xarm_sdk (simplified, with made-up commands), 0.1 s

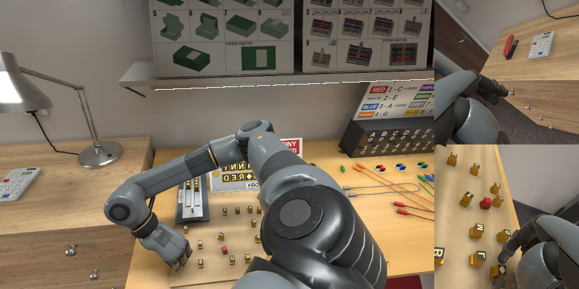R 348 -190 912, 0 0 -100, -98 -21 0, 10, tips 17 28 123, 25 65 125, 6 44 75, -13 40 66. L 569 208 1182, 0 0 -100, -100 0 0, 96, tips 17 13 122, 29 -106 123, 6 -107 125, -18 -107 121. Base. Head -51 38. Camera 105 -67 1493, 50 -61 -61, -78 -63 0
right.set_servo_cartesian([348.1, -190.2, 911.8, 179.9, -0.2, -77.8])
right.set_gripper_position(86)
right.move_thumb(16.9, 27.9, 122.9)
right.move_index(25.1, 64.5, 124.5)
right.move_middle(5.6, 43.8, 74.7)
right.move_ring(-13.1, 40.5, 66.3)
left.set_servo_cartesian([569.1, 208.2, 1182.5, 179.9, 0.0, -90.1])
left.set_gripper_position(850)
left.move_thumb(16.9, 12.6, 122.0)
left.move_index(29.1, -106.0, 123.5)
left.move_middle(5.6, -106.9, 124.6)
left.move_ring(-18.0, -107.0, 121.0)
base.move(0.0, 0.0, 0.0)
head.move(-50.9, 37.6)

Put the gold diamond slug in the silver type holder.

right.set_servo_cartesian([348.3, -190.2, 909.7, 179.9, -0.3, -77.8])
right.set_gripper_position(88)
right.move_thumb(16.9, 27.9, 123.9)
right.move_index(24.9, 64.6, 124.5)
right.move_middle(5.6, 43.9, 74.0)
right.move_ring(-13.4, 40.8, 66.1)
left.set_servo_cartesian([569.2, 208.3, 1182.4, 180.0, 0.0, -90.1])
head.move(-50.7, 37.6)
